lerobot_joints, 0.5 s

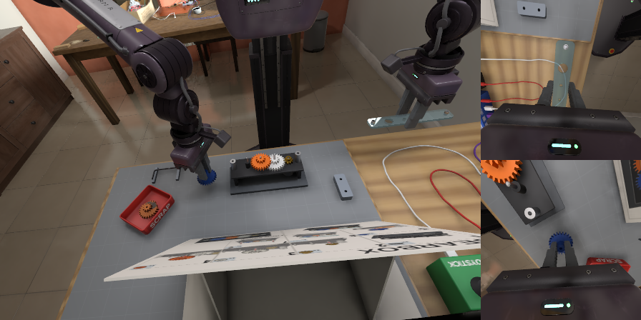R joints 106 39 -125 104 -62 6 81, 464 -195 70, -1 0 -100, 95 -32 -1, 14. L joints 124 63 -131 122 -73 7 59, 398 287 140, 0 0 -100, -100 -8 0, 29. Torso joints 729. Base. Camera 831 -26 523, -66 -13 -74, -4 99 -14
{"right_j1.pos": 105.7, "right_j2.pos": 39.0, "right_j3.pos": -125.5, "right_j4.pos": 103.9, "right_j5.pos": -62.4, "right_j6.pos": 6.1, "right_j7.pos": 81.3, "right_grip.pos": 13, "left_j1.pos": 124.3, "left_j2.pos": 63.3, "left_j3.pos": -131.4, "left_j4.pos": 121.8, "left_j5.pos": -73.4, "left_j6.pos": 7.1, "left_j7.pos": 59.0, "left_grip.pos": 27, "t1.pos": 728.6, "forward.pos": 0.0, "left.pos": 0.0, "turn_left.pos": 0.0}

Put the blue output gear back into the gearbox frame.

{"right_j1.pos": 110.1, "right_j2.pos": 31.9, "right_j3.pos": -116.9, "right_j4.pos": 106.8, "right_j5.pos": -69.6, "right_j6.pos": 11.6, "right_j7.pos": 101.9, "right_grip.pos": 0, "left_j1.pos": 124.1, "left_j2.pos": 63.2, "left_j3.pos": -131.5, "left_j4.pos": 121.7, "left_j5.pos": -73.2, "left_j6.pos": 7.0, "left_j7.pos": 58.9, "left_grip.pos": 0, "t1.pos": 729.9, "forward.pos": -0.2, "left.pos": 0.2, "turn_left.pos": 0.0}
